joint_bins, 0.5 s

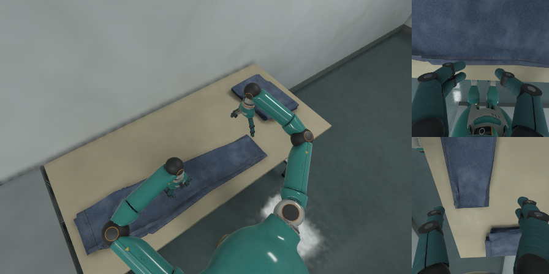R joints 120 84 -64 78 100 -112 26, 542 -393 242, 1 1 -100, 100 -2 1, 126, tips 0 -76 146, 12 74 147, -12 74 146. L joints 122 50 -66 103 -76 100 -9, 463 47 161, 0 -1 -100, -2 -100 1, 53, tips 0 35 145, 12 -34 146, -12 -34 147. Torso joints 366. Base. Camera 83 205 1195, 44 -34 -83, -59 -81 3

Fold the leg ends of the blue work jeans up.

127 129 129 129 128 130 128 255 128 128 128 128 128 128 128 128 128 128 128 128 127 128 128 128 107 128 128 128 128 128 128 128 128 128 128 138 105 128
